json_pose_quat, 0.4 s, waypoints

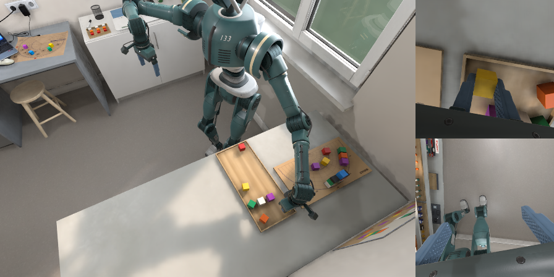R 348 -229 355, 0 0 -100, 0 -100 0, 110. L 332 648 42, 0 0 -100, 93 -38 0, 29. Base. Camera 763 606 1050, -37 -40 -83, -70 72 -3
{"right": {"position": [0.348, -0.229, 0.355], "rotation": [0.001, -1.000, 0.000, 0.000], "gripper": 0.110}, "left": {"position": [0.332, 0.648, 0.042], "rotation": [0.002, -0.831, -0.557, -0.001], "gripper": 0.029}, "base": [0.000, 0.000, 0.000]}

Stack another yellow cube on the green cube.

{"left": {"position": [0.182, 0.665, 0.082], "rotation": [0.000, -0.881, -0.473, -0.002], "gripper": 0.021}}
